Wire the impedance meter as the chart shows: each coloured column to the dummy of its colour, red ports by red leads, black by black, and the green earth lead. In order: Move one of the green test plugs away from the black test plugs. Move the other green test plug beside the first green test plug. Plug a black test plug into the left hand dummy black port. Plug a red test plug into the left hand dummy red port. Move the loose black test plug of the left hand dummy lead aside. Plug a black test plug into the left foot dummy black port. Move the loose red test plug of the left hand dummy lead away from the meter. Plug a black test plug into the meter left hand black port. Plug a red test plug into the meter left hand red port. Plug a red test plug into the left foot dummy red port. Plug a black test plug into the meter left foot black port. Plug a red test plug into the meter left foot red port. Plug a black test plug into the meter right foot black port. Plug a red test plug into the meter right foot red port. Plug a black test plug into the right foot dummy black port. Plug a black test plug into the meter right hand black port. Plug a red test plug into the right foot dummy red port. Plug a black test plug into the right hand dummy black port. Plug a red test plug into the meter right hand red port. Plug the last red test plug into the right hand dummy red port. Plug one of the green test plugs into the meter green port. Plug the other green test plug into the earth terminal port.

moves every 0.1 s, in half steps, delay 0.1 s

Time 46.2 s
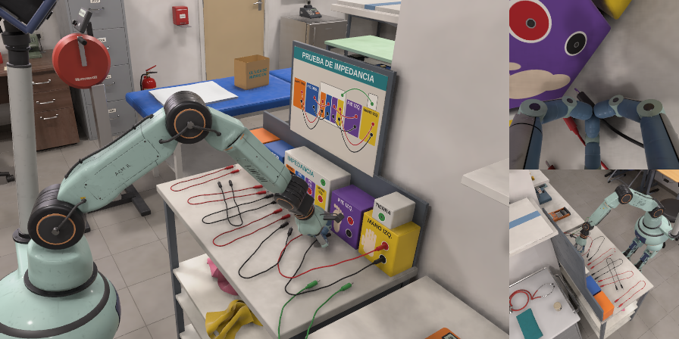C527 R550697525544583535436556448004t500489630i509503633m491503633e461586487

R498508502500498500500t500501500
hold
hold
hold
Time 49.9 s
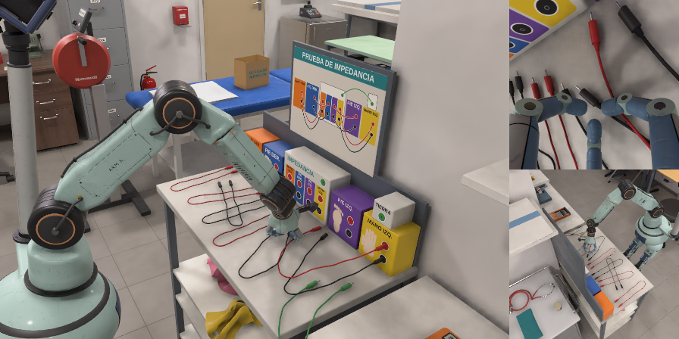C527 R525696530517584552474555421020t500482633i516509633m484509633e456580485

R502524508
R500516504
hold
hold
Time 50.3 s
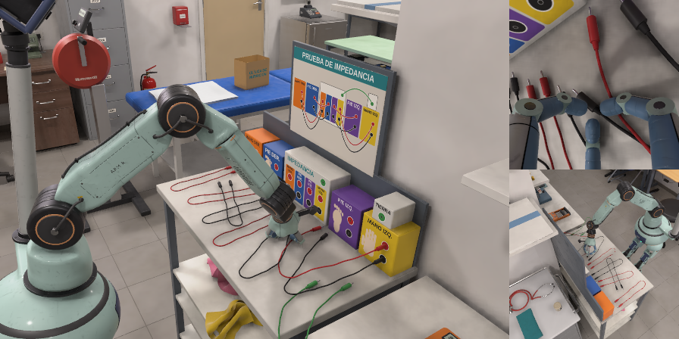C527 R525698531517583553474556421018t500482633i516507632m485507631e457581485

Rt500504500i496500501m504500501
Ri496499501
Rt500504500
Rt500499500i496499501m504500501
Ri500502501m504499501
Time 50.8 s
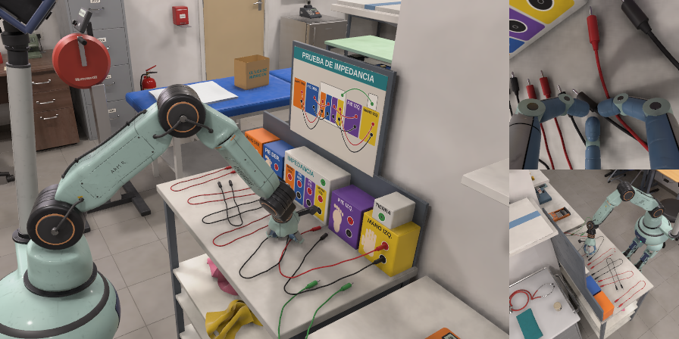C527 R525698531517583553474556421012t500485633i513506632m488505632e457581485

Rm504499500
Rm505500500
Rm505500500
Rm504500501
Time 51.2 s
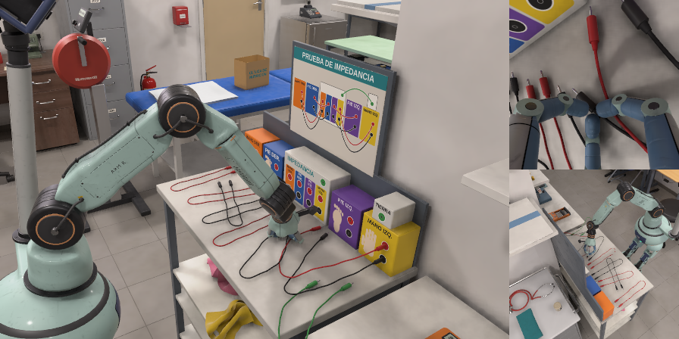C527 R525699531517583553474556421009t500484632i512505632m492503632e457581485

Ri500502501m501501500
Rt500503499i496500499m503500498
Rt500504498i495499498m504499496
hold
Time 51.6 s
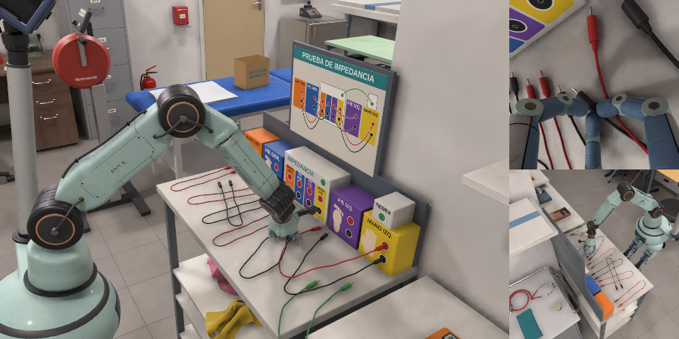C527 R525699531517583553475556421008t500484632i512505631m493502632e457581485

R502502502i495499498m505499497
R502492502t500503499m506499496
R500474502
R500460500i495499497m506498496
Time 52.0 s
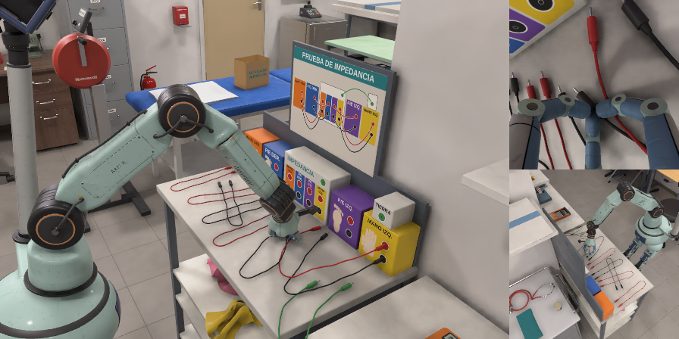C527 R525697531517583553474556421006t500487631i511505632m493503632e456580485

R500472498t500502500
hold
R500500500
Ri494498497m507498496
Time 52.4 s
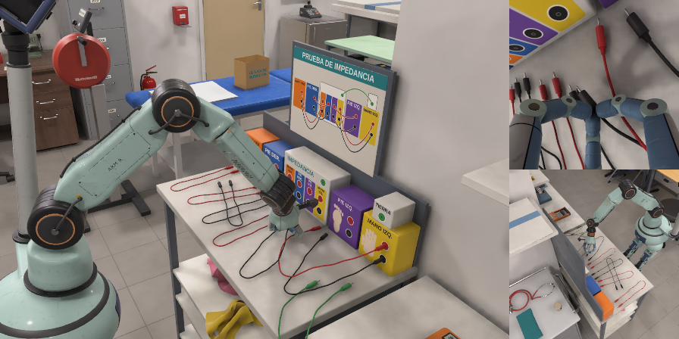C527 R525693531517583553474556421005t500488631i511505632m493503633e455578484

hold
Rt500501500
R512494491502508498500
R537482472510526497500
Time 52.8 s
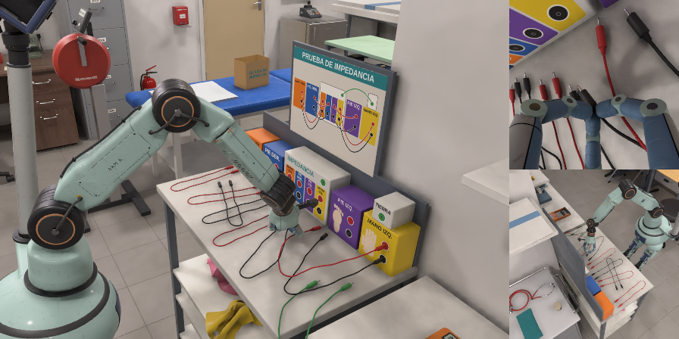C527 R525692531518583553474556422004t500489631i511505632m493502633e455578484

R560476455516544497500t500502499m507497495
R575478444518554495500
R581488440518556495500
R579500444516552497500
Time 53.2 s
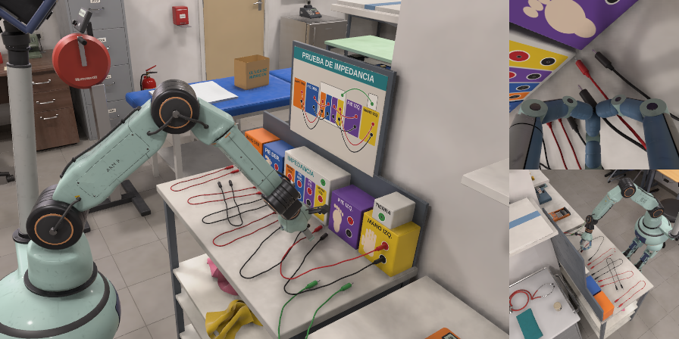C527 R540688521538576553453565441004t500489630i511505632m493502633e456578479

R572508458512544497500
R561512479508530496500t500501500i494498497
R542512496504516498500
R522508501
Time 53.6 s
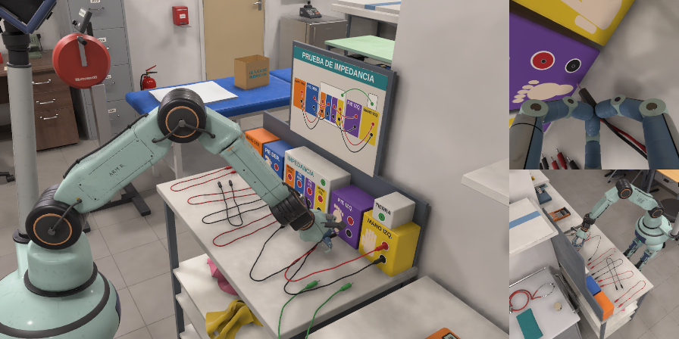C527 R554689514552571547440570461003t500490630i510504632m493502633e461583478

hold
hold
hold
hold
